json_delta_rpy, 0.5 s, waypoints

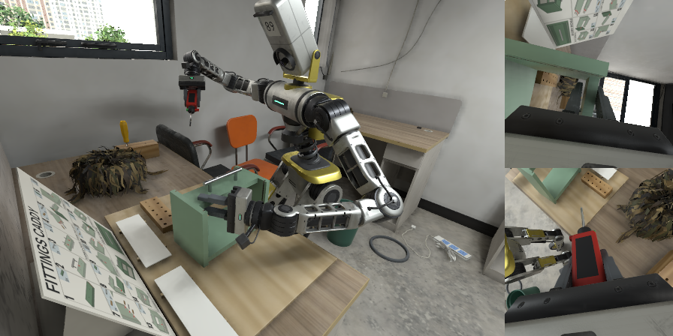R 384 -282 301, 13 53 -84, 96 -27 -2, 42. L 472 294 168, 79 -62 0, 0 0 100, 24. Base. Camera 587 832 533, -38 -82 -43, -92 39 6

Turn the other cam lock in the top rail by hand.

{"right": {"position": {"x": -0.2, "y": -0.1, "z": 0.6}, "rotation": {"roll": 0.1, "pitch": 0.0, "yaw": 0.0}, "grip": 0.29}, "left": {"position": {"x": 0.9, "y": 0.9, "z": 0.4}, "rotation": {"roll": 0.2, "pitch": 0.0, "yaw": -20.6}}}
